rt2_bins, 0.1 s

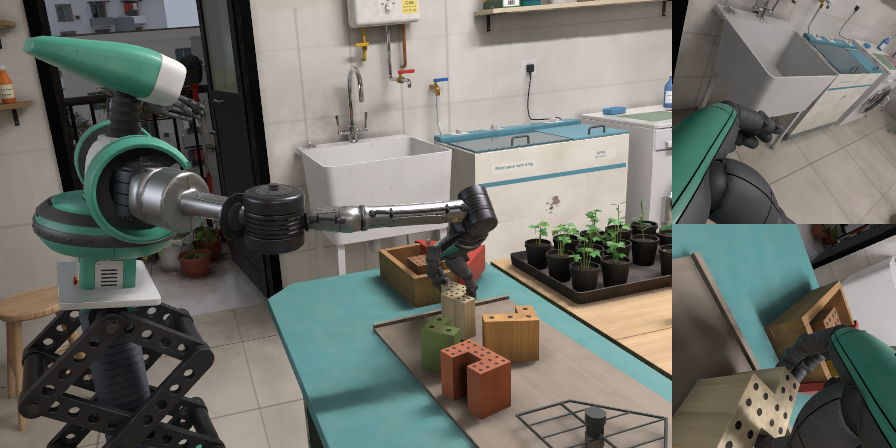R 579 -446 859, 36 7 -93, -19 98 0, 54, tips 15 12 124, 23 82 125, 6 82 125, -10 40 63, -21 39 57. L 323 485 1175, 76 -47 -45, -50 -87 7, 96, tips 15 12 123, 21 -106 124, 4 -106 125, -13 -107 122, -28 -104 102. Base. Camera -53 -1352 1324, 38 88 -28, 90 -42 -8

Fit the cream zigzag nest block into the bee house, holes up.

0 128 128 129 128 128 128 151 128 128 127 128 126 128 128 126 128 128 128 127 128 127 128 128 128 128 128 128 128 0 128 128 128 128 128 128 128 128 128 128 128 128 128 128 128 128 128 128
